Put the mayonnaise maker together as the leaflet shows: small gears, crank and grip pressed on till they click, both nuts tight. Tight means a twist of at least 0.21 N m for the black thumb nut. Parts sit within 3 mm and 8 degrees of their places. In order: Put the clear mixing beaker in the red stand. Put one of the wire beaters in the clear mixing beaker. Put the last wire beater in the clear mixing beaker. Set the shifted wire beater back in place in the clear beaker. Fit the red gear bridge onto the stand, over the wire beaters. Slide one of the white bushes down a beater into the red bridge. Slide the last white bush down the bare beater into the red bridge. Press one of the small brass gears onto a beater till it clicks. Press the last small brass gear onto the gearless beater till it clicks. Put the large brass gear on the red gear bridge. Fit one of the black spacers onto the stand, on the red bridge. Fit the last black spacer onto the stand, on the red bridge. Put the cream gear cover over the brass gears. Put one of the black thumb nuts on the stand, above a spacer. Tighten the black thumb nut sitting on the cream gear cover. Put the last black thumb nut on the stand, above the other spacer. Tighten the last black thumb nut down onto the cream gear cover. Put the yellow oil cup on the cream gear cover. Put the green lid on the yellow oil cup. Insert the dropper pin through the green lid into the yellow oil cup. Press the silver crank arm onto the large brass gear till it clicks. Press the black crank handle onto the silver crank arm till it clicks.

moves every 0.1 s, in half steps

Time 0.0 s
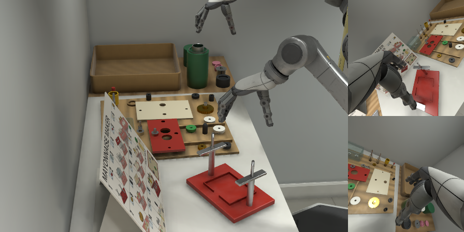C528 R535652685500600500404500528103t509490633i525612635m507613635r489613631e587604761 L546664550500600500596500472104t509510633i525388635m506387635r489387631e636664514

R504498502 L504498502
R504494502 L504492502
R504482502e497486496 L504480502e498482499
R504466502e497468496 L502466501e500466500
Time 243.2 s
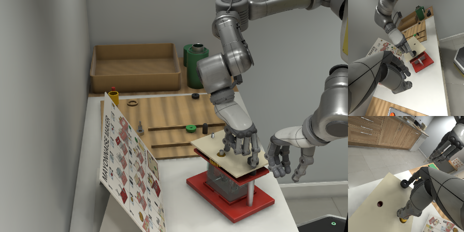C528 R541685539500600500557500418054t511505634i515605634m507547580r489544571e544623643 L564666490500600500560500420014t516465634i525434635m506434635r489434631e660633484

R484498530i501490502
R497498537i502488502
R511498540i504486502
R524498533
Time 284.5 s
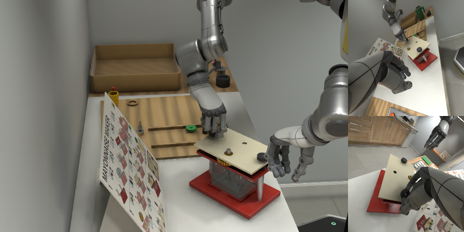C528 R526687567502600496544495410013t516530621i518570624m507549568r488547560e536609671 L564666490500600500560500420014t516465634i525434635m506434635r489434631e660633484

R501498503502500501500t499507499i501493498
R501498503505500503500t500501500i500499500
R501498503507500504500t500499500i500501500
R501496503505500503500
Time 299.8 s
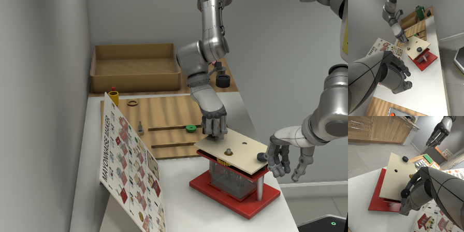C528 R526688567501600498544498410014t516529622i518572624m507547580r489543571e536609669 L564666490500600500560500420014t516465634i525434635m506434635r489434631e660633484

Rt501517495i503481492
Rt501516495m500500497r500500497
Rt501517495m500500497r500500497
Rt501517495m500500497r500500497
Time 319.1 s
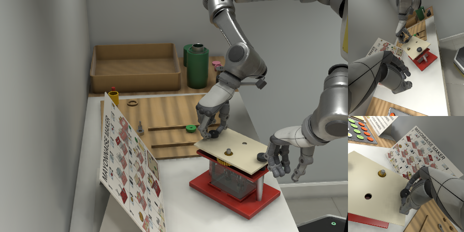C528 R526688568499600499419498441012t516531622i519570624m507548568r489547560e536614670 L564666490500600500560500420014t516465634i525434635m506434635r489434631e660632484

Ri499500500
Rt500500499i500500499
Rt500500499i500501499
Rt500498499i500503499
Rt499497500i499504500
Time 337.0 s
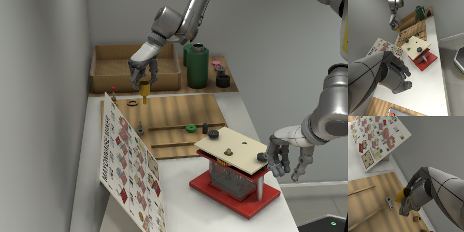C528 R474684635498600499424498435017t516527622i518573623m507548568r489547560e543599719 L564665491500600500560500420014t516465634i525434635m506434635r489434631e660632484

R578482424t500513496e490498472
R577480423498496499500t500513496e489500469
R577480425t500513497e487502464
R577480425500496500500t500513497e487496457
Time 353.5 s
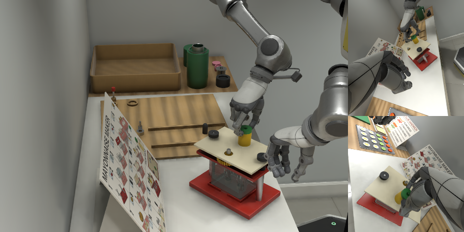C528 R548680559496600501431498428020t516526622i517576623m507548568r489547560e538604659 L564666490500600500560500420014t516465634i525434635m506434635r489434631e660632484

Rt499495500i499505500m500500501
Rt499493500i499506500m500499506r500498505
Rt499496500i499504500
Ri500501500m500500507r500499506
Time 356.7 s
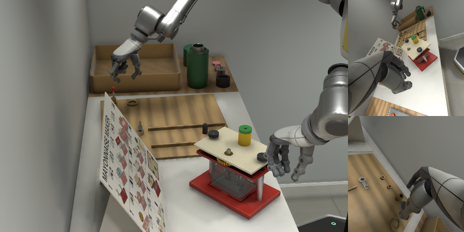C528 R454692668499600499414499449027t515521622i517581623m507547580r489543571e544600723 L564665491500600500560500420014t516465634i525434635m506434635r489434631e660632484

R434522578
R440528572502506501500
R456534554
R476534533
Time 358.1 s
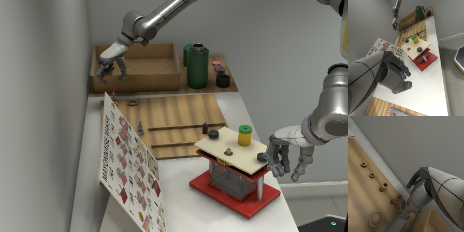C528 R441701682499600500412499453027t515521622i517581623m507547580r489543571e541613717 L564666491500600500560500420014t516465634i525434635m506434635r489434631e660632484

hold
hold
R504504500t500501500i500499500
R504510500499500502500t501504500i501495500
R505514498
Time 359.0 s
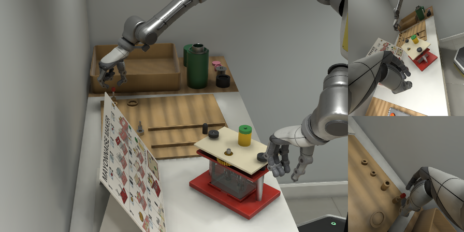C528 R441706682498600499412498453017t516527622i518574623m507547580r489543571e540616716 L564666491500600500560500420014t516465634i525434635m506434635r489434631e660631484

R504514500t500505499i501494498m500500498r500500498
R504510500t500501500i500499500m500499500r499500500
R504506500t500505499i500495499m500500499r500500499
Rt500499501i500502502m500500501r500500501
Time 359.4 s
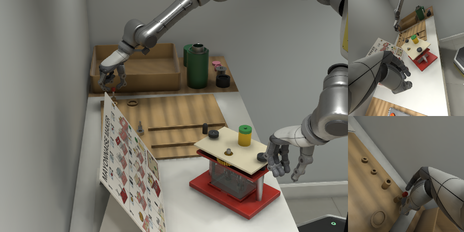C528 R441709682498600499412498453012t516530621i518571623m507547579r489543571e540618715 L564666491500600500560500420014t516465634i525434635m506434635r489434631e660631484

Ri500502501
hold
hold
R504498500t500502500i500498500
Rt501505500i500495500
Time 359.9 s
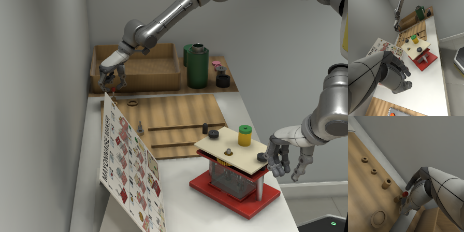C528 R441709682498600499412498453014t516529622i518572624m507547580r489543571e540618715 L564666491500600500560500420014t516465634i525434635m506434635r489434631e660631484

Rt501505500
Rt501505500i501495500
Rt501505500i501495500
Rt501505500i501495500
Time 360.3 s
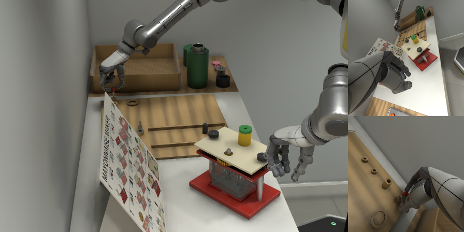C528 R441709682498600499412498453004t517536622i519566624m507547580r489543571e540618715 L564666491500600500560500420014t516465634i525434635m506434635r489434631e660631484

Rt501505500i500495500
Rt500502499i500497499
Rt501507497i501493496m500500498r500500498
Rt501511495i502488493m500500496r500500497
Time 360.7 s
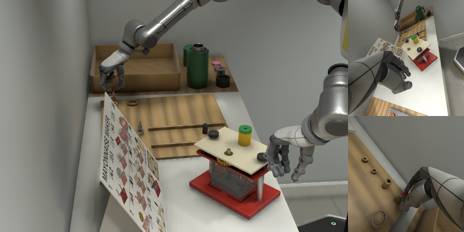C528 R441709682498600499412498453001t518538622i519564624m507547579r489543571e540618715 L564666491500600500560500420014t516465634i525434635m506434635r489434631e660631484

Rt501513495r500500497
Rt501513496i502489495m500500497r500500497
Rt501512496m500500497r500500497
Rt501512496m500500497r500500497
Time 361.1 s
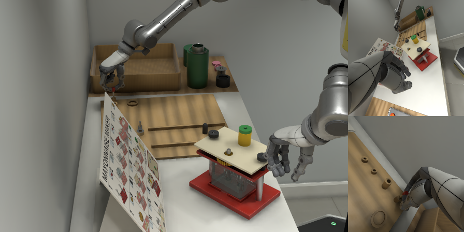C528 R441709682498600499412498453000t518539622i519563623m507547575r489543567e540618715 L564665491500600500560500420014t516465634i525434635m506434635r489434631e660631484

Rt500512496i502488494m500500497r500501497
R504492500t500512496m500500497r500501497
R504474500t500512496m500500497r500501497
R505450498t500512496m500500497r500501497
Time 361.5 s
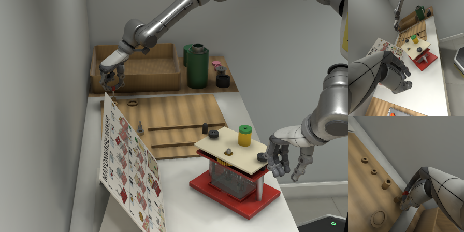C528 R441708682498600499412498453000t518539622i519563623m507547571r489544563e540617716 L563666491500600500560500420014t516465634i525434635m506434635r489434631e660631484

R511424492t500512496m500501497
R521410482500498500500t500512496r500501499e509428514
R539420460502496501500t500512495m500501499r500502499e509422509
R560442437500494500500t500512495e509428505
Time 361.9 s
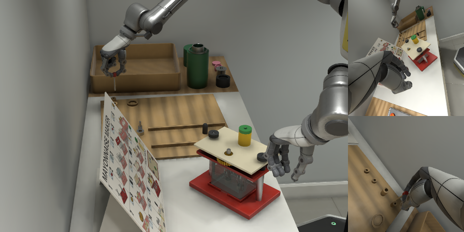C528 R444693679498600500412498452001t518539622i519563623m507548568r489546561e542602720 L564665491500600500560500420014t516465634i525434635m506434635r489434631e660632484

R572460423500494500500t500512496e510448507
R577468418498494499500t500511496e509466509
R577474418499494497500t500511496e508486511
R577476418499494497500t500511496e505494507
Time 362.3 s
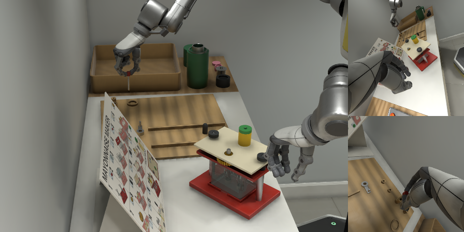C528 R460684661498600500415498448001t518539622i519563623m507548568r489547560e545593723 L564666491500600500560500420014t516465634i525434635m506434635r489434631e660632484

R576476420498494499500t500511496e501492498
R575476417498494499500t500511496e497492489
R575474417499492497500t500511496
R575474417499492497500t500511496
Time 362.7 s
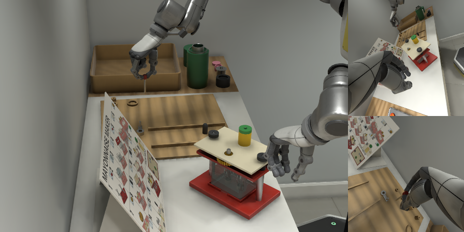C528 R475679643498600500417498444001t518539622i519563623m507548568r489547560e546591724 L564666491500600500560500420014t516465634i525434635m506434635r489434631e660632484

R573474416498494499500t500511496
R574476419500494500500t500511496
R574474419501494498500t500511496e486488459
R574474419499494497500t500511496e485482451
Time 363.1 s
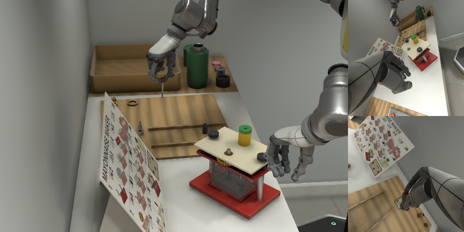C528 R490674626498600500419498441001t518539622i519563623m507548568r489547560e544590719 L564666491500600500560500420014t516465634i525434635m506434635r489434631e660632484

R574474419500492500500t500511496
R573474421500492500500t500511496
R571474420500494500500t500511496
R571474420498494499500t500511496e486488436
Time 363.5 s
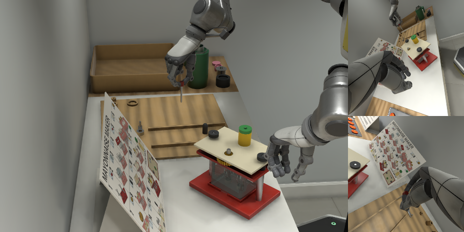C528 R504669611498600500422498437001t518539622i519563623m507548568r489547560e541588708 L564666490500600500560500420014t516465634i525434635m506434635r489434631e660632484

R573474421499494497500t500511496e488486433
R573472421501494498500t500511496e490484429
R573472421500494500500t500511496e492484424
R573474421500494500500t500511496e495484423
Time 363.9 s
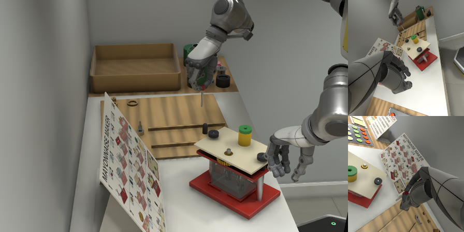C528 R521663591499600500425499434001t518539622i519563623m507548568r489547560e539584694 L564666490500600500560500420014t516465634i525434635m506434635r489434631e660632484

R573474421498492499500t500511496e500484419
R573474421500492500500t500511496
R571476420500494500500t499511496
R570478422498494499500t499511496
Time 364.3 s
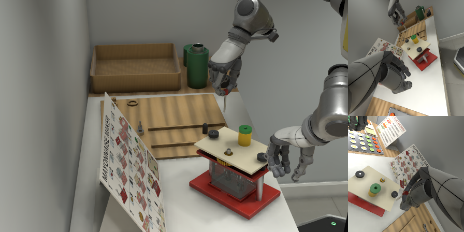C528 R534659576499600500428499430001t518539622i519563623m507548568r489547560e540580676 L564666490500600500560500420014t516465634i525434635m506434635r489434631e660632484

R566490431498494499500t499511496e512498416
R557500439t499511496e512502425
R537516463499496502500t499511496
R520524483t499511496
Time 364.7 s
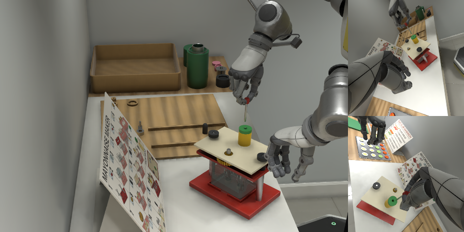C528 R547658560499600499431499428001t518539622i519563623m507548568r489547560e542580662 L564666490500600500560500420014t516465634i525434635m506434635r489434631e660632484

R508518497t499511496
Rt499511496
Rt499511496
Rt499511496
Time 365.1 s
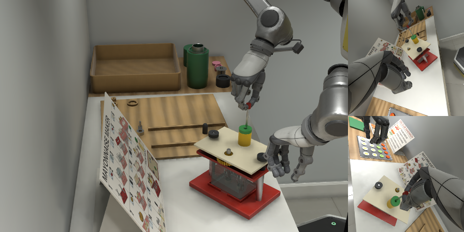C528 R548661559499600499431498428001t518539622i519563623m507548568r489547560e541583661 L564666490500600500560500420014t516465634i525434635m506434635r489434631e660632484

R501498503t499511496
Rt499511496
R499500506t499511496
R498500508t499511496
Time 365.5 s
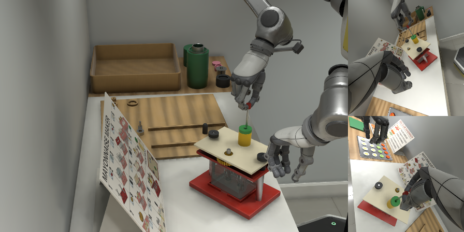C528 R548661559499600499431498427001t518539622i519563623m507548568r489547560e541583661 L564666490500600500560500420014t516465634i525434635m506434635r489434631e660632484

Rt499511496
Rt499511496
Rt499511496
Rt499511496
R501498503t499511496
R498502504496500498500t499511496
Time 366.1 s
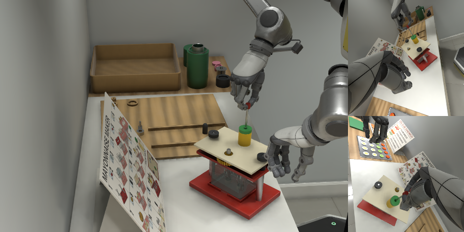C528 R548661560499600499431498428001t518539622i519563623m507548568r489547560e541583661 L564666490500600500560500420014t516465634i525434635m506434635r489434631e660632484

R498506504t499511496
R500510504t499511496
R500510504t499511496
R501510503t499511496
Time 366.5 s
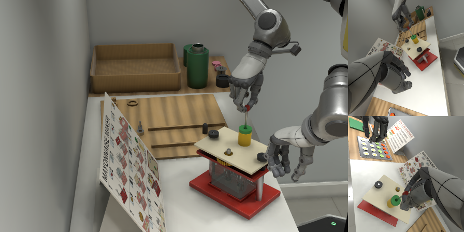C528 R547663560500600498431498428001t518539622i519563623m507548568r489547560e540585662 L564666490500600500560500420014t516465634i525434635m506434635r489434631e660632484

R503510504t499511496
R503510504t499511496
R501510503t499511496
R501510503t499511496
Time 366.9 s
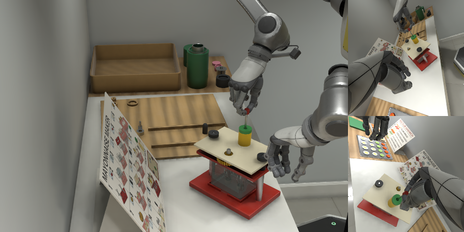C528 R547666560500600498431498428001t518539622i519563623m507548568r489547560e540587662 L564666490500600500560500420014t516465634i525434635m506434635r489434631e660632484

R503510504t499511496
R503510504t499511496
R501510503t499511496
R501510503t498511496
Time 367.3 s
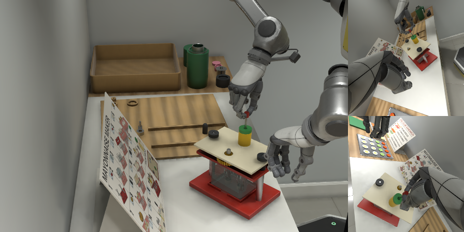C528 R547668560500600498431498428001t518539622i519563623m507548568r489547560e539589661 L564666490500600500560500420014t516465634i525434635m506434635r489434631e660632484

R501510503t498511496e499504497
R501510503t498511496
R501508503t498511496
R503510504t498511496
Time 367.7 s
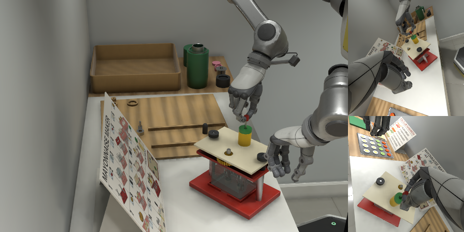C528 R547671560500600498431498427001t518539622i519563623m507548568r489547560e539590661 L564666490500600500560500420014t516465634i525434635m506434635r489434631e660632484

R502510505t498511496
R500510504t498511496
R501510503t498511496
R501510503t498511496
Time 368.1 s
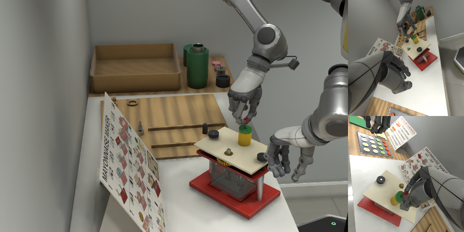C528 R547673560500600498431498428001t518539622i519563623m507548568r489547560e539593661 L564666490500600500560500420014t516465634i525434635m506434635r489434631e660632484

R501510503t498511496
R503510504t498511496
R503510504t498511496
R503510504t498511496
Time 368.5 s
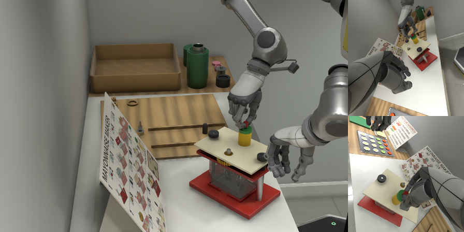C528 R547676560500600498431498428001t518539622i519563623m507548568r489547560e539595660 L564666490500600500560500420014t516465634i525434635m506434635r489434631e660632484

R501508503t498511496
Rt498511496
Rt498511496
Rt498511496
Rt498511496
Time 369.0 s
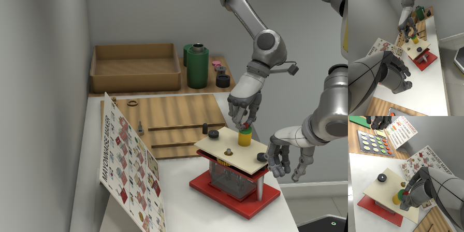C528 R547677560500600497431498428001t518539622i519563623m507548568r489547560e539596660 L564666490500600500560500420014t516465634i525434635m506434635r489434631e660632484

Rt499507498i502492497
Rt500501500i500499500
Rt500499500i500501500
hold
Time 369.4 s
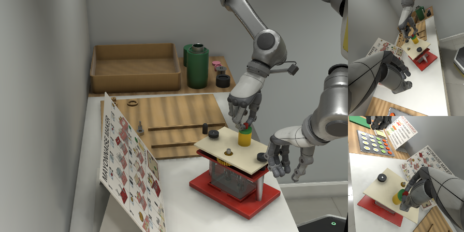C528 R547677560500600497431498428003t517537622i519564623m507548568r489547560e539596660 L564666490500600500560500420014t516465634i525434635m506434635r489434631e660632484

Ri500501500
Rt500499500i500501500
Rt499496500i499504500
Rt499493500i499507500m500499505r500498504
Rt499493500i499508501m500499506r500499505
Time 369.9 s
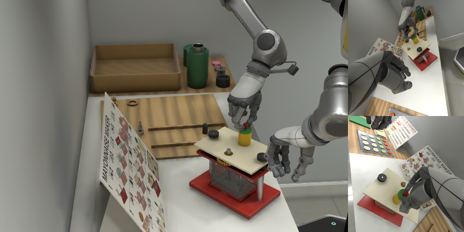C528 R547677560500600498431498428008t517533622i518568623m507548569r489546561e539596660 L564666490500600500560500420014t516465634i525434635m506434635r489434631e660632484

Rt499494500i499507501m500500506r500499506
R501490503m499500506r500499506
R501470503t500501500i500499500m499500506r500498506
R491458513500506500500t500508499i501492498m500499502r500499502e502466513
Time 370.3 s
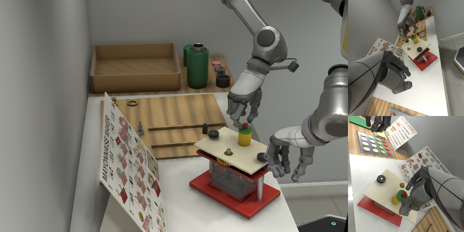C528 R547673560500600497431498428014t516529622i518573623m506547578r489544570e539594661 L564666490500600500560500420014t516465634i525434635m506434635r489434631e660632484

R464468538500516500500t501513497i502487495m500500497r500500497e499472529
R440490559501526498500t500500501i500500501m500500502r500499501e493492544
R428512568501532498500m500500502r500499503e489508551
R424530571500532500500e489520546
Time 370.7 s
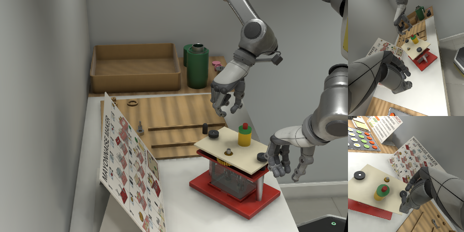C528 R536672570500600498420499440008t517533622i518569623m507547579r489543570e538591669 L564666490500600500560500420014t516465634i525434635m506434635r489434631e660632484

R427538570502532501500m500500501
R427538570502532501500t500499500
R427538570502532501500
R427538570502532501500e495528531
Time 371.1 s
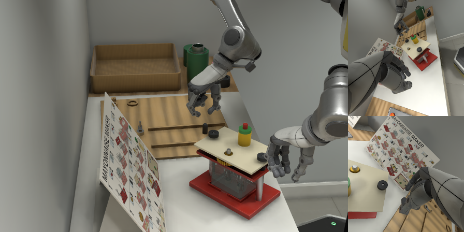C528 R518681586500600499407499463012t516531622i518571624m507547580r489543572e536597679 L564666490500600500560500420014t516465634i525434635m506434635r489434631e660632484

R427538570500532500500e497522528
R427538570500534500500e497526528
R427538570501532503500e498526521
R427538570501532503500
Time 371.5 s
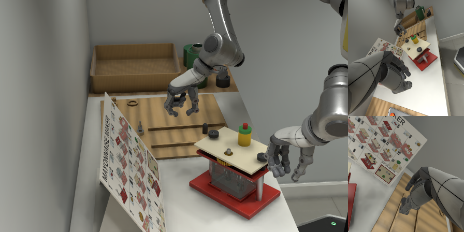C528 R502690600499600499401499486012t516531622i518571624m507547580r489543572e535601686 L564666490500600500560500420014t516465634i525434635m506434635r489434631e660632484

R428538568502532501500
R428538568502532501500
R427538570501532503500e499530511
R427538570501532503500e499530506
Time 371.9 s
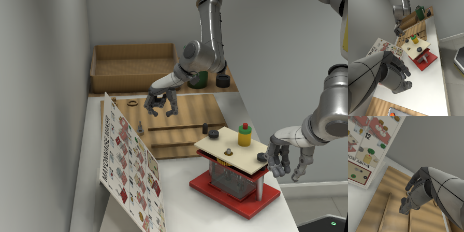C528 R487699615499600500400499510012t516531622i518571624m507547580r489543572e535607690 L564666490500600500560500420014t516465634i525434635m506434635r489434631e660632484

R430540569501532503500e498534499
R432544566501530503500e499538493
R440546559499528502500e499540488
R454546546499522502500
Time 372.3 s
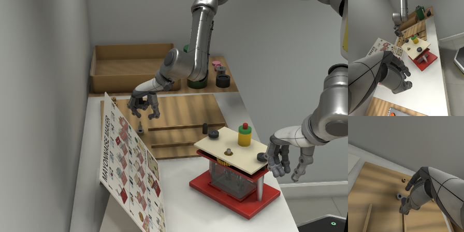C528 R473708628499600500405499531012t516531622i518571624m507547580r489543572e535614691 L564666490500600500560500420014t516465634i525434635m506434635r489434631e660632484

R473540526501512503500
R489528512
R500514504
hold
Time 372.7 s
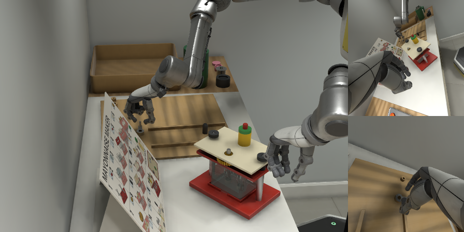C528 R470714630499600501406498534012t516531622i518571624m507547580r489543572e535619689 L564666490500600500560500420014t516465634i525434635m506434635r489434631e660632484

R502498501500500500500
R502498501
hold
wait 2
R504498502
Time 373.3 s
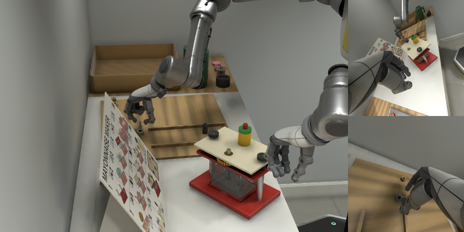C528 R470714630499600501406499534012t516531622i518571624m507547580r489543572e535619689 L564666490500600500560500420014t516465634i525434635m506434635r489434631e660632484

hold
R504498502
hold
hold
R501500503t500499500i500501500
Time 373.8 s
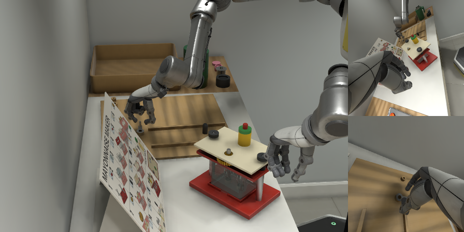C528 R470714630499600501406498534012t516531622i518571624m507547580r489543572e535619689 L564666490500600500560500420014t516465634i525434635m506434635r489434631e660632484

R501500503500502500500t499496500i499504500
R501504503499506502500t499493500i499507500
R499506502499512502500
R499510502501518503500
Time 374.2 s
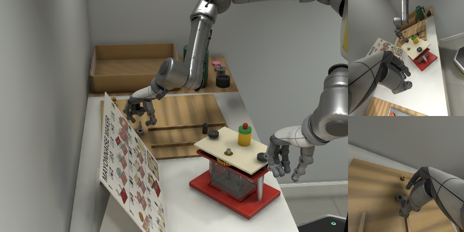C528 R470715630498600501408498540022t515524622i517578624m507547580r489543572e535621688 L564666490500600500560500420014t516465634i525434635m506434635r489434631e660632484

R499512502501520503500
R500524500
R499532502500506500500e503526472
R501534503
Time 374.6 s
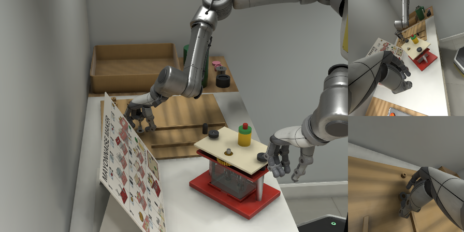C528 R469721630498600501412497547022t515524622i517578624m507547580r489543572e536625684 L564666490500600500560500420014t516465634i525434635m506434635r489434631e660632484

R503526504
R503516504
hold
hold
hold
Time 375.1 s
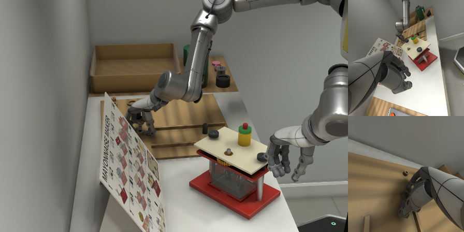C528 R469724630498600501412497547022t515524622i517578624m507547580r489543572e536628682 L564666490500600500560500420014t516465634i525434635m506434635r489434631e660632484

Rt501504500i501496500
Rt501506500i501494500
hold
Rt501505500i500494500
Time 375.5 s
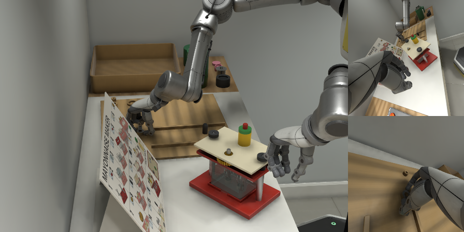C528 R469724630498600501412497547014t516529622i518572624m507547580r489543572e536628682 L564666490500600500560500420014t516465634i525434635m506434635r489434631e660632484

Rt501505500i500494500
Rt501505500i501494500
Rt500503499i501496498
R504498502t501510496i502489494m500500498r500500497
